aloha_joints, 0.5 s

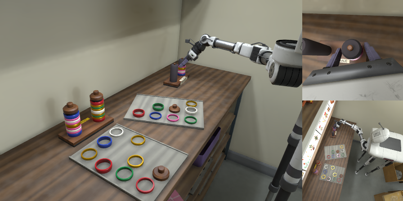R joints 72 84 -85 59 -73 59 -40, 859 -397 100, 60 22 -77, 34 -94 0, 69. Torso joints 644. Base. Camera 241 943 588, 48 -74 -47, -83 -55 3
[1.261, 1.466, -1.485, 1.038, -1.282, 1.026, -0.693, 0.63, 0.644, 0.000, 0.000, 0.000]

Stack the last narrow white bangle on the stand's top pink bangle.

[1.277, 1.573, -1.447, 1.106, -1.255, 1.090, -0.595, 0.63, 0.644, 0.000, 0.000, 0.000]
